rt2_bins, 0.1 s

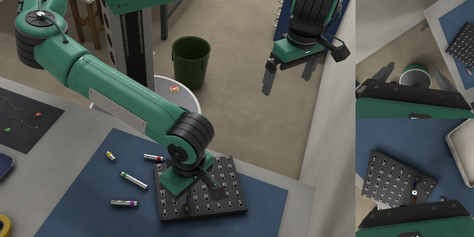R 781 -183 45, 0 0 -100, 33 -94 0, 12. L 680 137 179, 0 0 -100, 0 -100 0, 110. Camera 1106 -371 729, -59 30 -75, 44 90 1

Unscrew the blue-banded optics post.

0 128 128 128 128 128 128 205 128 128 128 128 128 128 0
